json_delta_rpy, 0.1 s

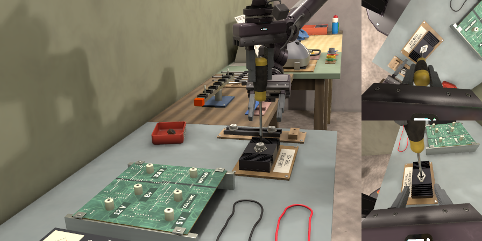R 428 -156 89, 11 78 -61, 99 -14 0, 60. L 437 -90 208, 0 0 -100, 90 43 0, 30. Base. Camera 421 832 397, 21 -93 -30, -98 -20 -8

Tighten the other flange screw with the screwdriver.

{"left": {"rotation": {"roll": 0.0, "pitch": 0.1, "yaw": 13.0}, "grip": 0.00}}
